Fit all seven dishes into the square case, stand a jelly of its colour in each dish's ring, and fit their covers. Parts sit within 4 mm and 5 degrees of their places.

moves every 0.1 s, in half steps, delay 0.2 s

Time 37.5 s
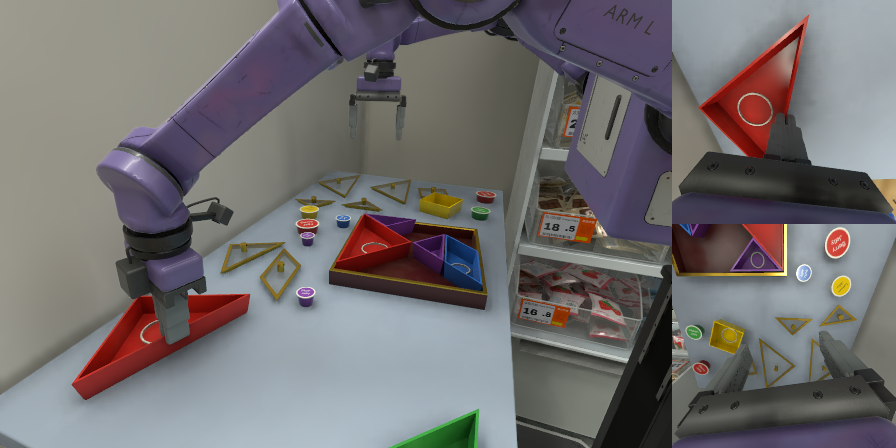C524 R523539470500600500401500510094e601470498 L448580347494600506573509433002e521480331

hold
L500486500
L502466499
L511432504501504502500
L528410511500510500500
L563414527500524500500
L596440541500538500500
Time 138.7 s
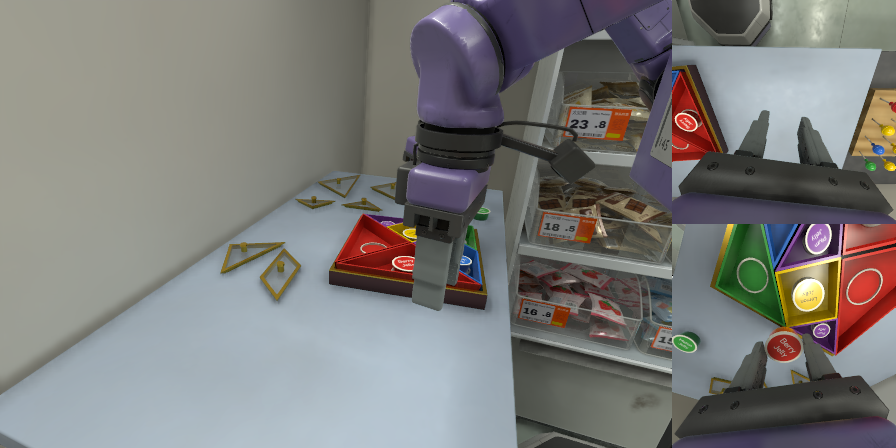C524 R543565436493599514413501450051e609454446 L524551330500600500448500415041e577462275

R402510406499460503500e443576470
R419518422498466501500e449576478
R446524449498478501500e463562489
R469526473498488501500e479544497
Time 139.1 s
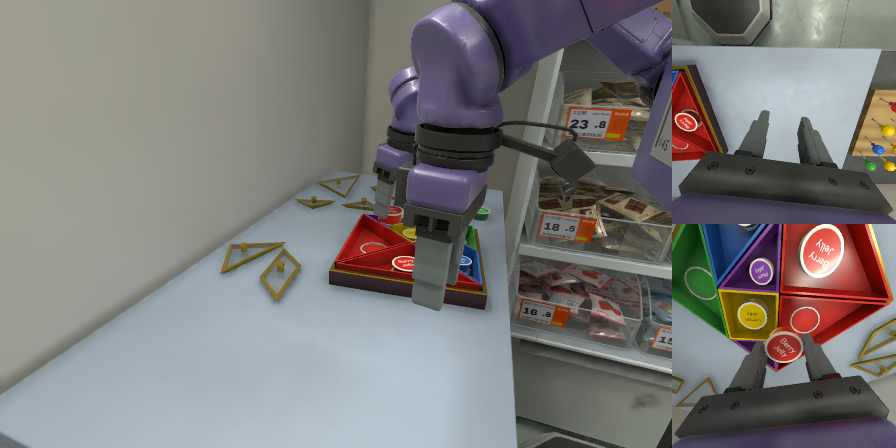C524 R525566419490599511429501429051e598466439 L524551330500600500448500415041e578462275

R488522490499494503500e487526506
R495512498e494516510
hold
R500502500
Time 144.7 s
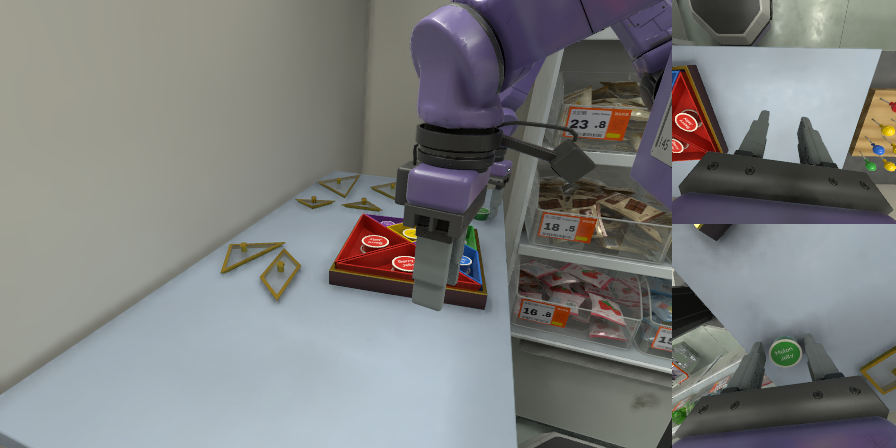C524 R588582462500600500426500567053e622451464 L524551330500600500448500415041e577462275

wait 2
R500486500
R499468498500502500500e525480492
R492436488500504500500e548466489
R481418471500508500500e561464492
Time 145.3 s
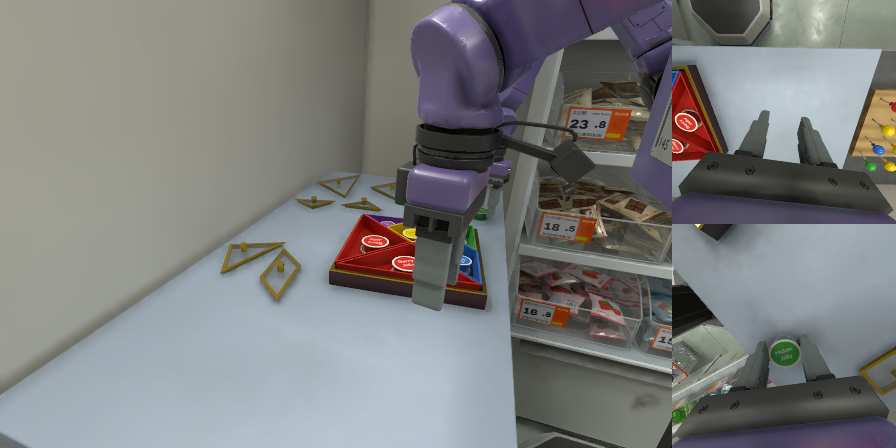C524 R588582462500600500425500566043e622450464 L524551330500600500448500415041e577462275

R459424440500514500500e538476492
R440448414500520500500e496494479
R423474395500524500500e458508469
R417490387499528498500e438518461
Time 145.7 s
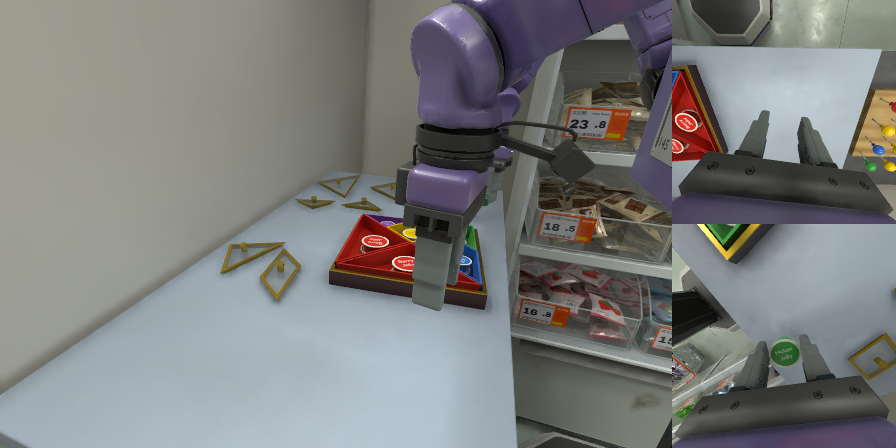C524 R585570458500600500428500570043e630445462 L524551330500600500448500415041e577462275

R417498383500528500500
R421502385498528501500e430528450
R431508396498524501500e437532458
R442514415498520501500
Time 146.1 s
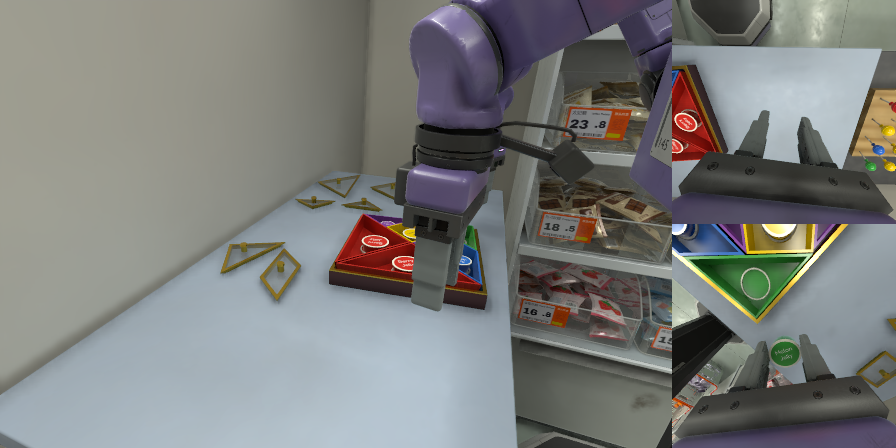C524 R571567439501600501440500580043e622447456 L524551330500600500448500415041e577462275

R460518442498514501500
R477520467
R490516485
hold
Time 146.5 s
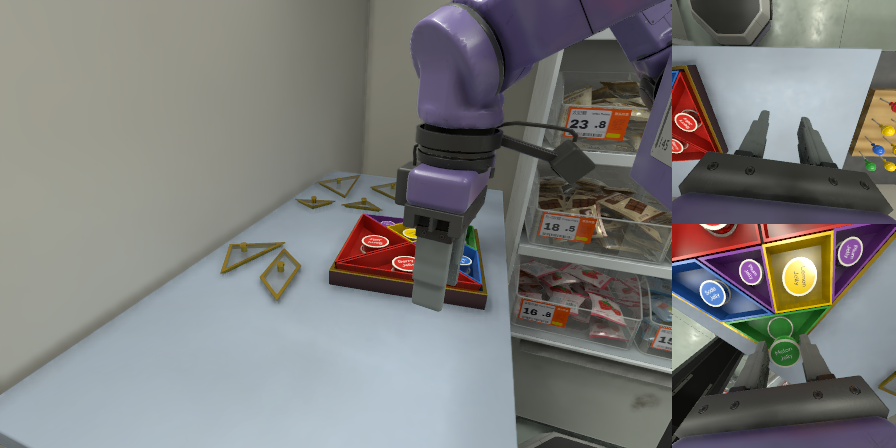C524 R561569424501600500450500587043e612452448 L524551330500600500448500415041e577462275

hold
hold
R500512500
R500522500
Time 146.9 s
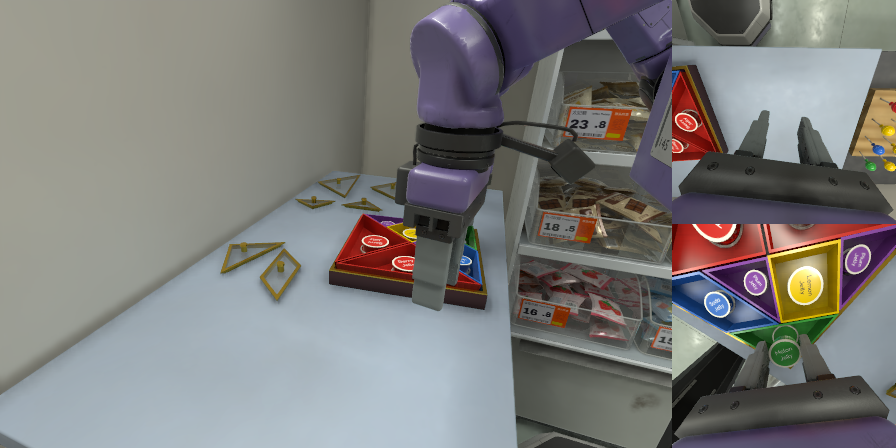C524 R560571422500600500451500587043e610454447 L524551330500600500448500415041e577462275

R500536500
R500542500
R500538500
R500528500
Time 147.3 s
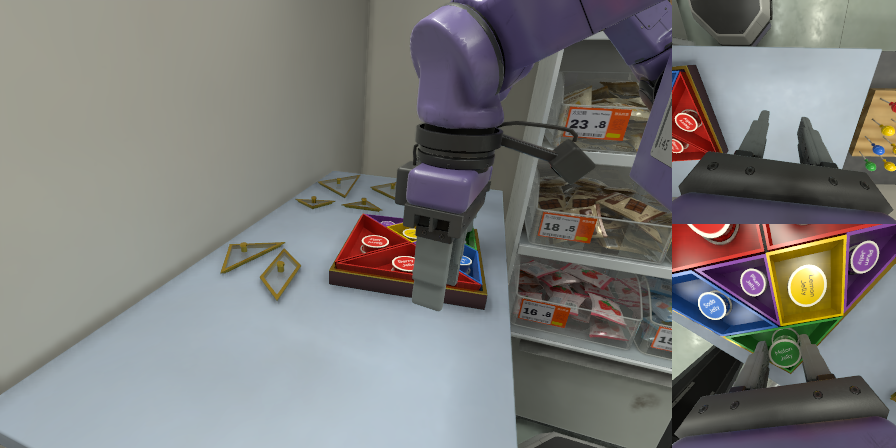C524 R560575422500600500451500587043e608455447 L524551330500600500448500415041e577462275

R500516500
R500508500500500500507
hold
hold
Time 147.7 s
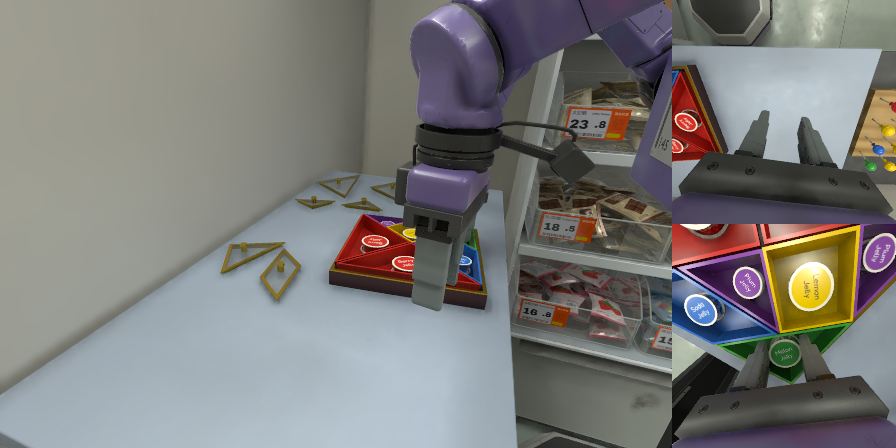C524 R560580422500600500451500587043e605458446 L524551330500600500448500415041e577462275

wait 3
R501482502
R500462504
R496434524e538466519
R493422548
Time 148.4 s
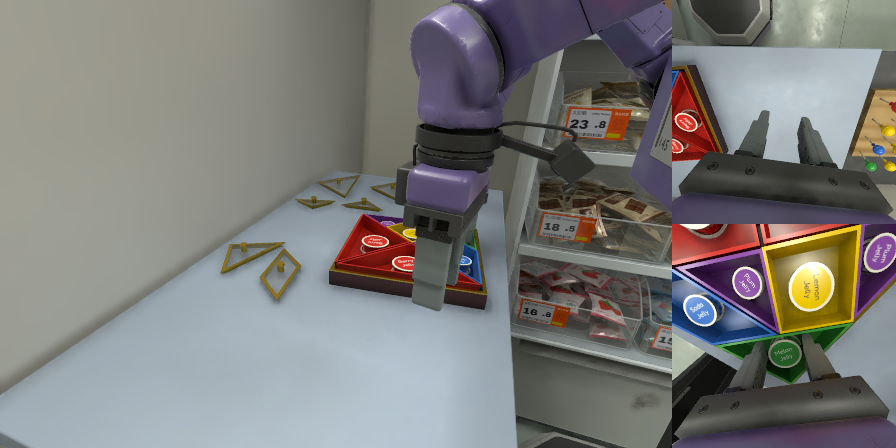C524 R560579422500600500451500587050e605458446 L524551330500600500448500415041e577462275

R484434588
R478460622
R472486646500498500500e522512576
R472498655500498500480e516522573
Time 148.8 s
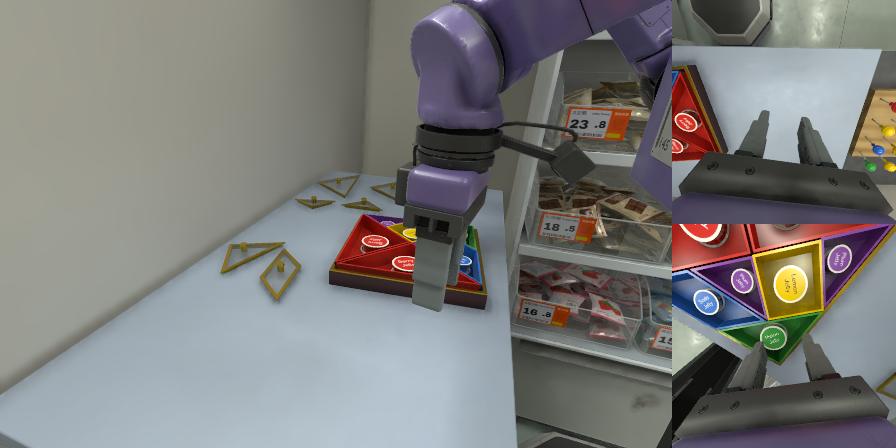C524 R558568429500600500451500587050e613453452 L524551330500600500448500415041e577462275

R470500656
R472500655
R473500654
R472500655e504540554
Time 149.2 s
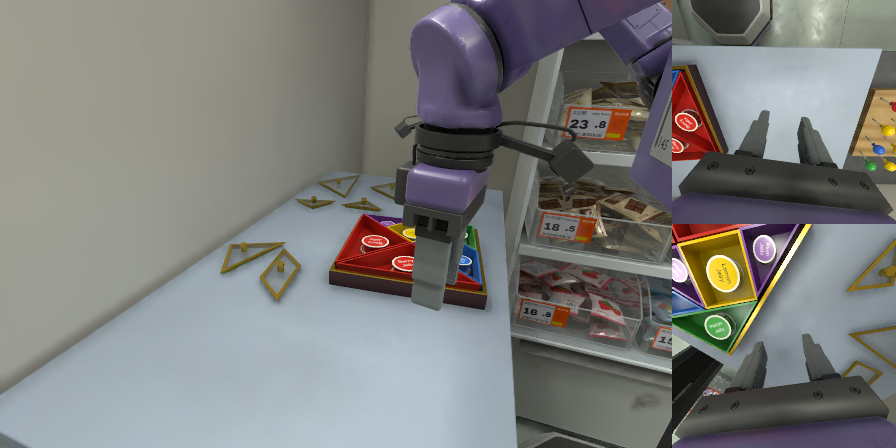C524 R553566454500600499450501587050e616456465 L524551330500600500448500415041e577462274

R472500655502498499500
R472500655
R473504652
R473510647
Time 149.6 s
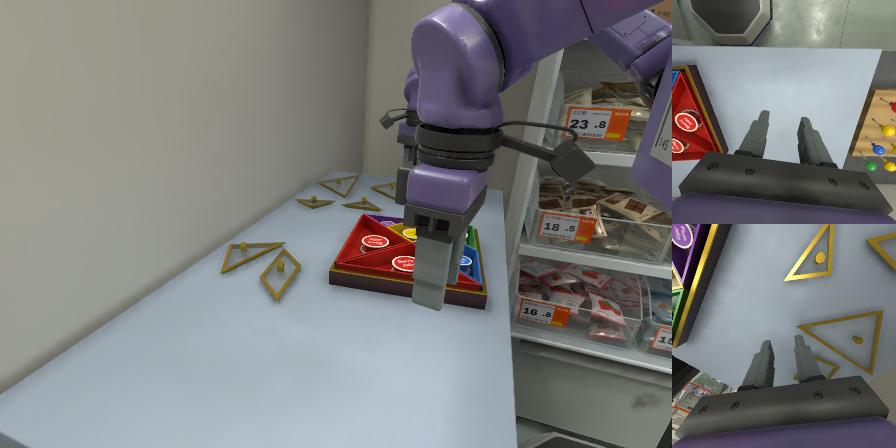C524 R549566481500600499450501587030e617463476 L524551330500600500448500415041e577462274

R477532625
R483550596
R489554555
R492544524e485534501
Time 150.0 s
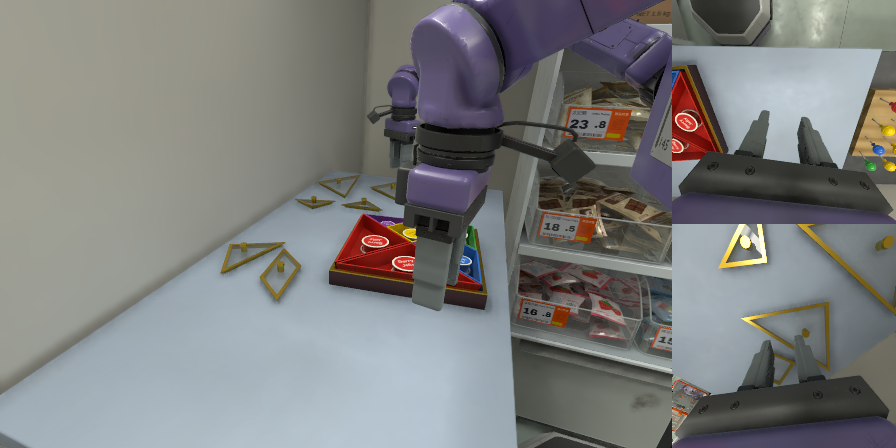C524 R544567506501600499450501586030e615474483 L524551330500600500448500415041e577462274

R496526504
R498514501
hold
hold
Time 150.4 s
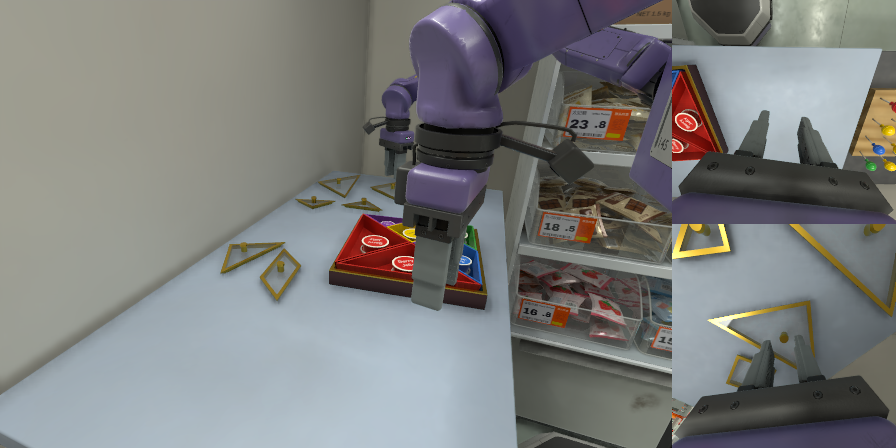C524 R543575513501600499449501586030e612482484 L524551330500600500448500415041e577462275

hold
R499500498
hold
hold
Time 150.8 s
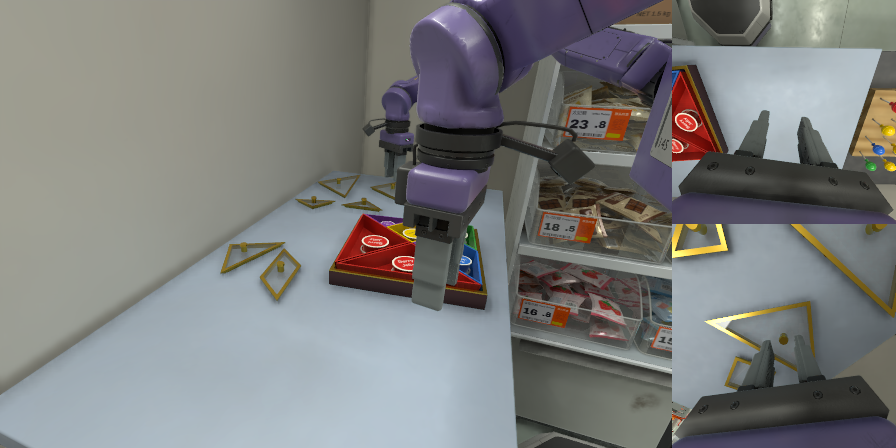C524 R543576513500600500450500586030e611483484 L524551330500600500448500415041e577462275

hold
R500516500
R500532500
R502542499
R502538499
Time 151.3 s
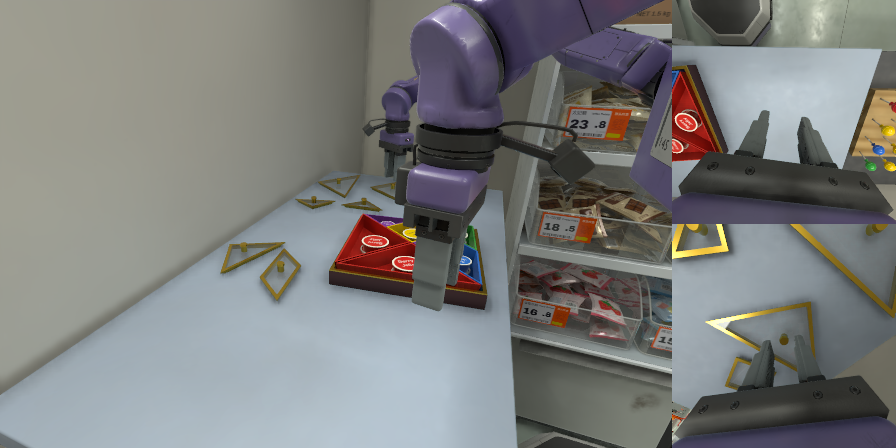C524 R542577513500600500450500586030e611483484 L524551330500600500448500415041e577462275

R500524500
hold
hold
R500500500501500502470
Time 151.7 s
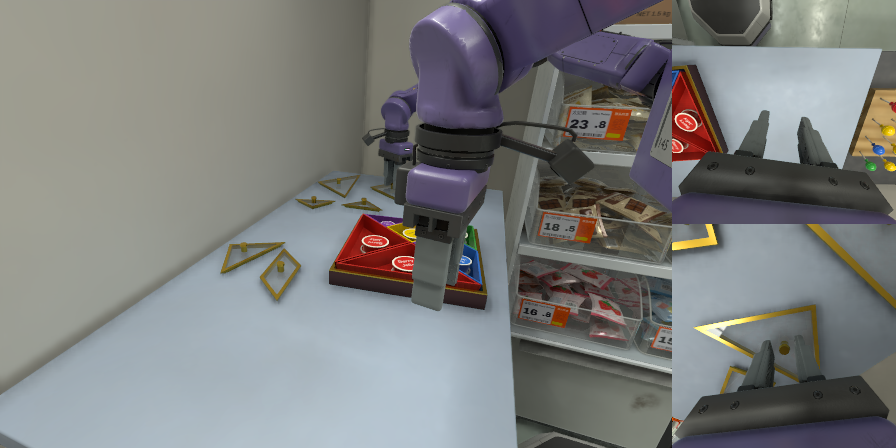C524 R543583513501600500450501586030e610487485 L524551330500600500448500415041e577462275

hold
hold
hold
hold
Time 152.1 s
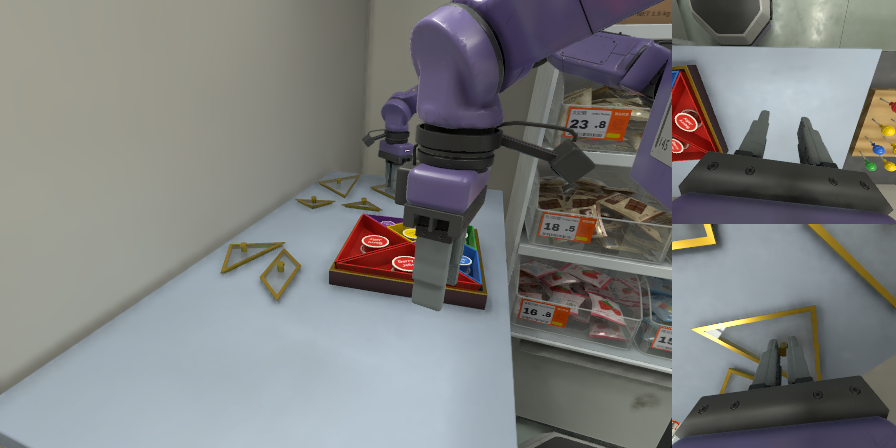C524 R542583513500600500450500586014e610487485 L524551330500600500448500415041e577462275

hold
R500482500
R501462497
R498426483500506500500
R497406459499516498500e514430478
R492416417499532498500e506424463
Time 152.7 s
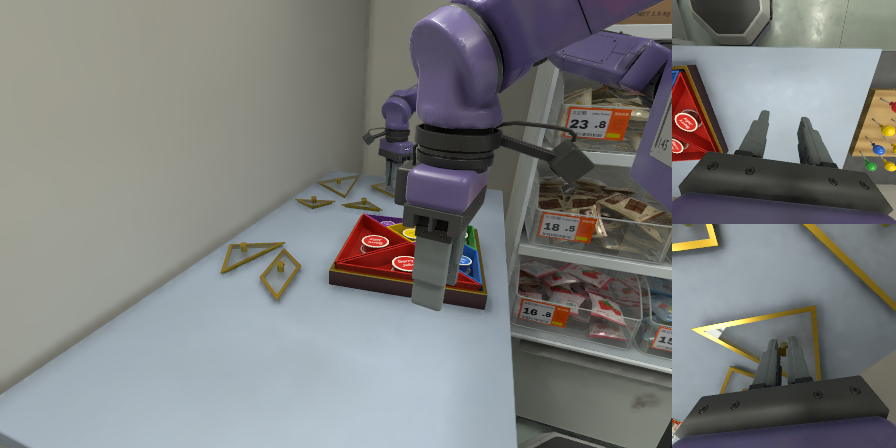C524 R542581513499600500449500586014e611485485 L524551330500600500448500415041e577462275

R490446380499544498500e497428448
R488478354499554498500e486440440
R486492346500558500500e480448432
R485498344500558500500e475458427
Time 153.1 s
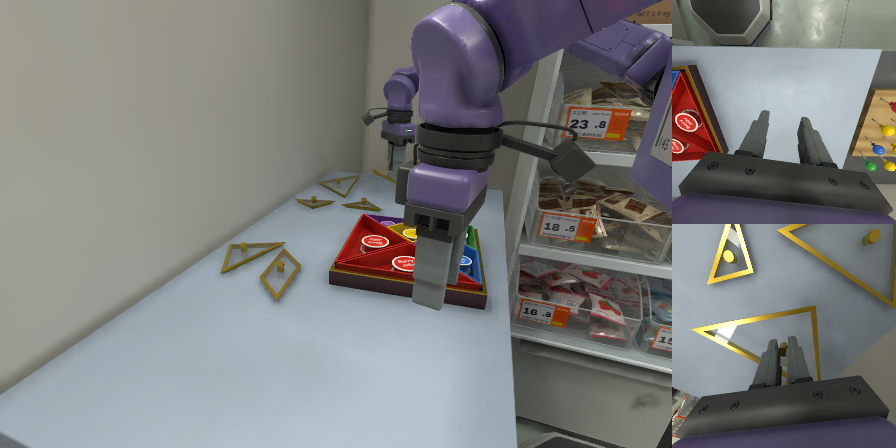C524 R541568501500600500463500593014e612473480 L524551330500600500448500415041e577462275

R485500344500558500500e473466422
R485500344500560500500e474476430
R488500345500560500500e475482432
R486498346498560501500e477490440
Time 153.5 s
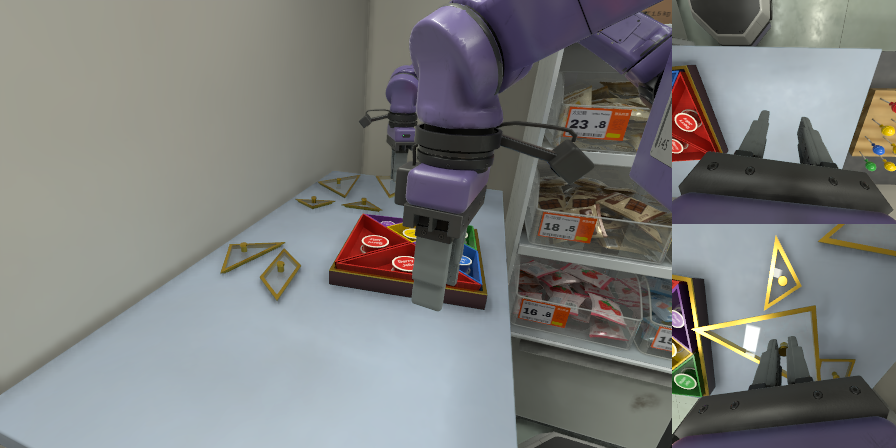C524 R539567475500600501496499600014e609465468 L524551330500600500448500415041e577462275

R486498346498558501500e476496434
R485500344498558501500e474504435
R485500344498560501500e473508431
R485500344500560500500e473514436
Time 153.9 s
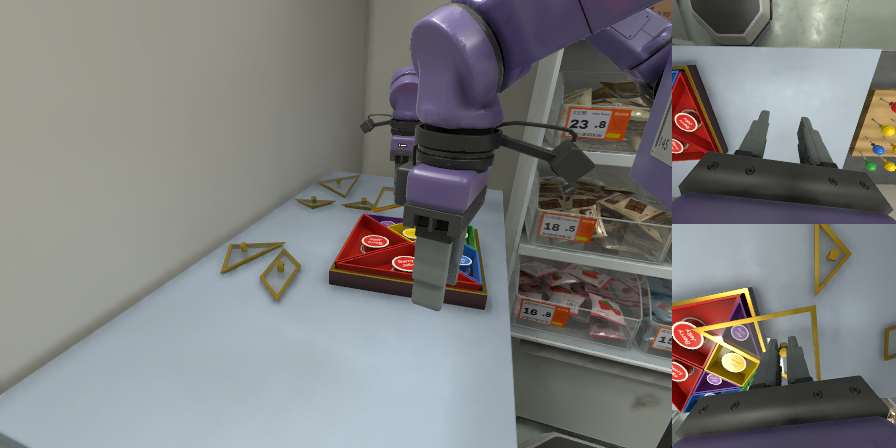C524 R536567448500600501531499595014e604463456 L524551330500600500448500415041e577462275

R486500346500560500500e472524443
R486500346498560501500e468534449
R487502348498558501500e469542451
R488508363498552501500e468546453
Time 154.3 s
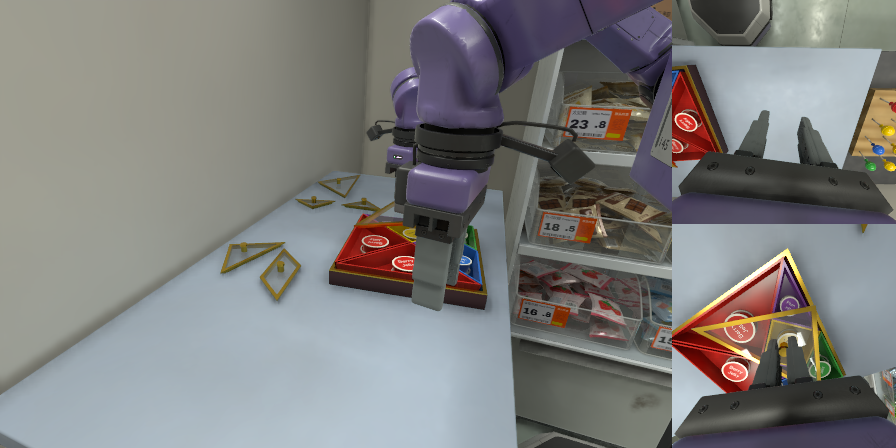C524 R534567422500600501562499578014e600465444 L524551330500600500448500415041e577462275

R490516385498544501500e471550459
R493522423498530501500e477544476
R497524457498518501500e484534490
R498518483e489524501
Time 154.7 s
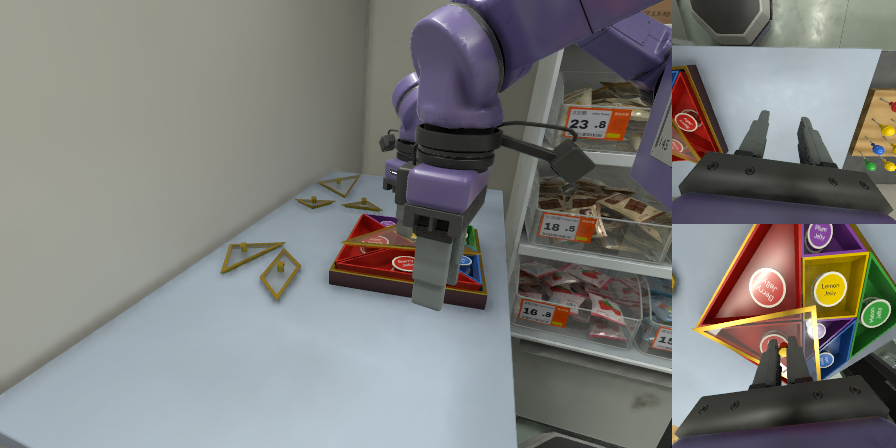C524 R532568398500600501583499555014e594472436 L524551330500600500448500415041e577462275

Re492516506
R500504500
hold
hold
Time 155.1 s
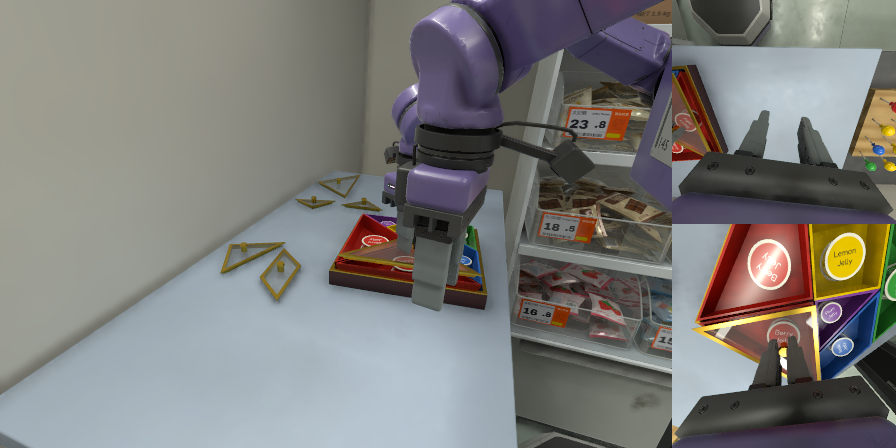C524 R531571392500600500588500548014e592478435 L524551330500600500448500415041e577462275

hold
R500506500
R499514503502500499500
R501518502
R501516502
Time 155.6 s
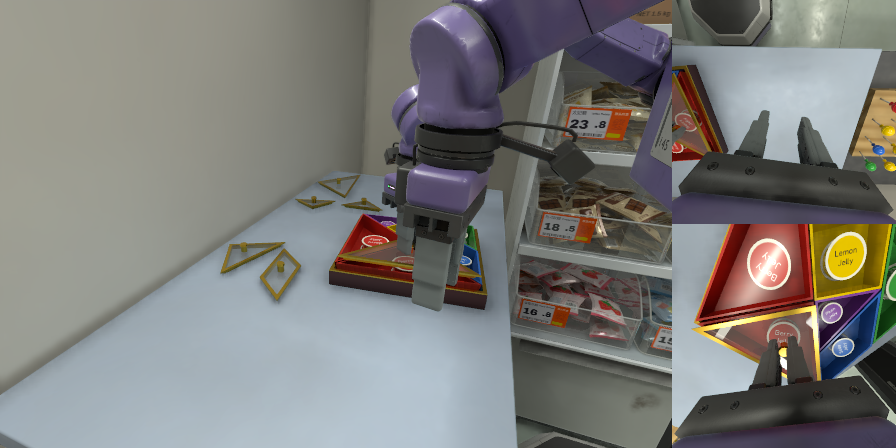C524 R531572392500600500588500548014e592478435 L524551330500600500448500415041e577462275

R500510500
R500506500500500500513
hold
hold
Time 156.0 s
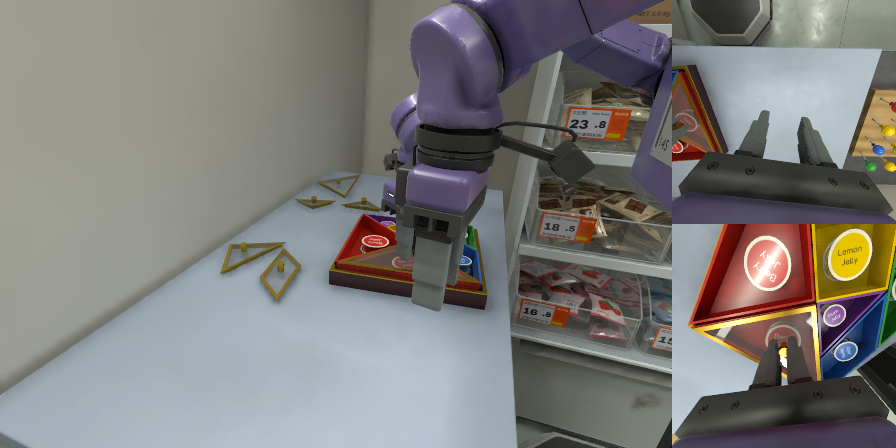C524 R531575392500600501587499548014e591480435 L524551330500600500448500415041e577462275

hold
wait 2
R500484500
R501468506
R504450531500504500500
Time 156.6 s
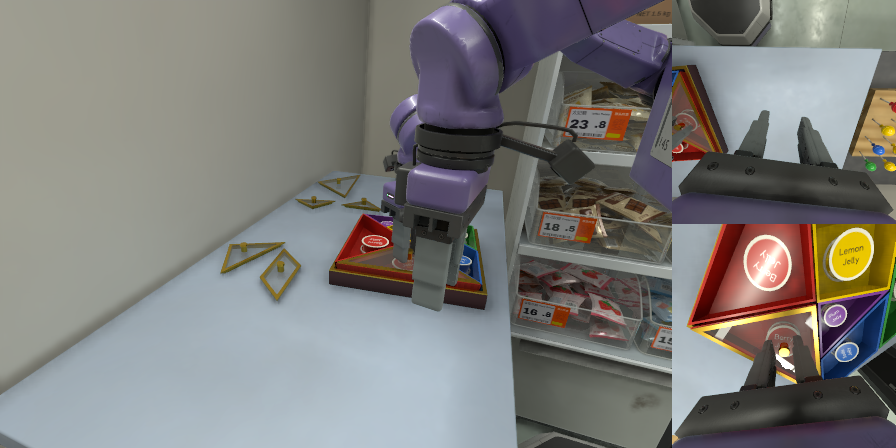C524 R531575392501600501587499548027e591480435 L524551330500600500448500415041e577462275

R510446566500506500500
R517456603500510500500
R521474628500512500500
R523488641500514500500
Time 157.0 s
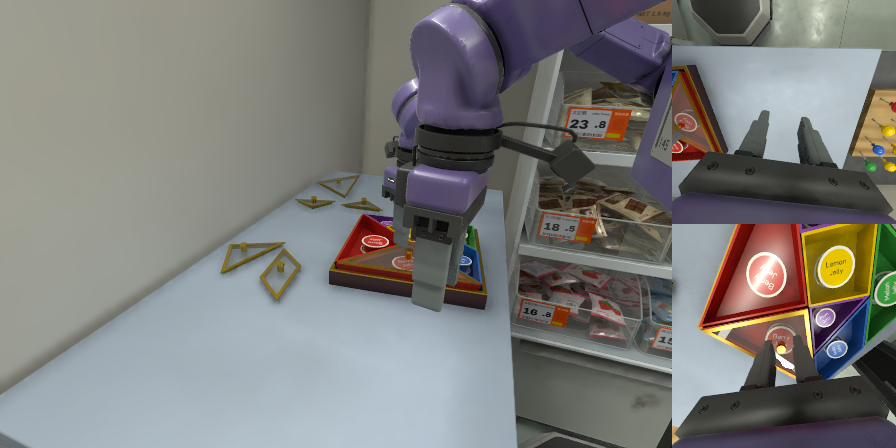C524 R532568396500600501588499547027e593475439 L524551330500600500448500415041e577462275

R524494644500514500503e542470584
R525496644500514500500
R525498641500514500500
R525498641500514500500
